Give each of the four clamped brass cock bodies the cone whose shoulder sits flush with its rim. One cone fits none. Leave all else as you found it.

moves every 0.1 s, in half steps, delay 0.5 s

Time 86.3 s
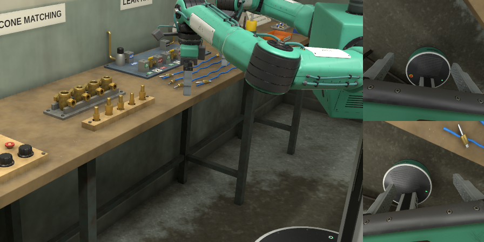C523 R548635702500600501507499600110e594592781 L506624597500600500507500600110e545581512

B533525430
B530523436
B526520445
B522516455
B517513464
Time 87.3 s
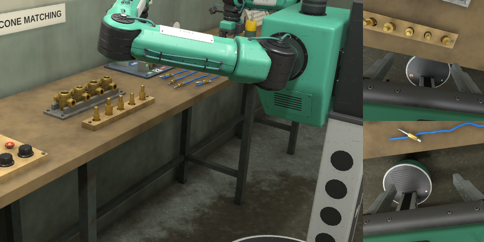C523 R556635726500600500553499584110e634592774 L470624652500600500554500584110e466581559

hold
hold
hold
hold
L501516496500500500460
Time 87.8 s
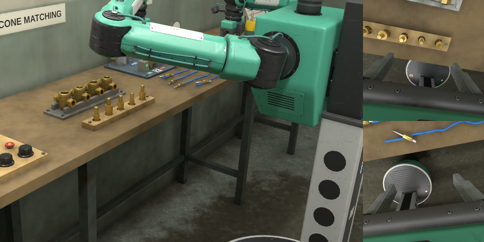C523 R557635726500600501555499584110e636592773 L470624654500600500555500584110e462581562

L499534494500500500460
L496556493500500500460
L497570493500500500460
L499578496500500500469
L499572496
L499556496e499522498
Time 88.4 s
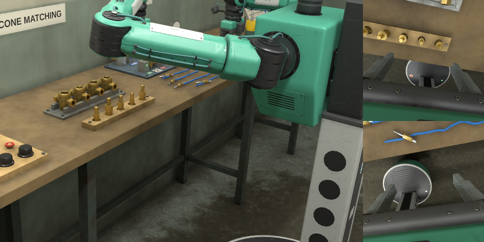C523 R557635726500600501555499584110e636592773 L470626654500600500555500584096e462583561

L501540496
L501520496
hold
L500498498
hold
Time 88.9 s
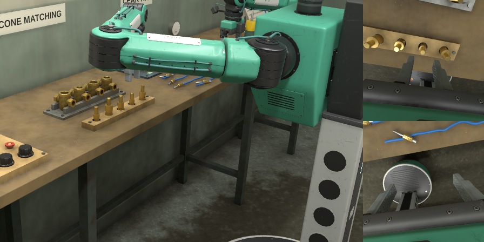C523 R557635726500600501555499584110e636592773 L469646653500600500555500584036e462592560

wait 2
L502496499
hold
L503496497500502500500
hold
L500498498
hold
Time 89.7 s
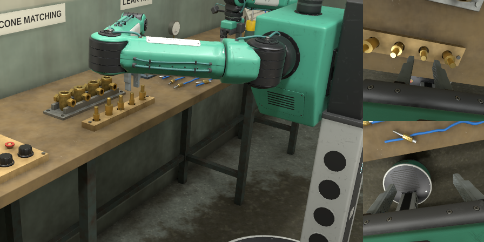C523 R557635726500600501555499584110e636592773 L469649653500600500555500584036e461593560

L500508498
L500522498
L500534498
L500538500
L502532500
L502520499
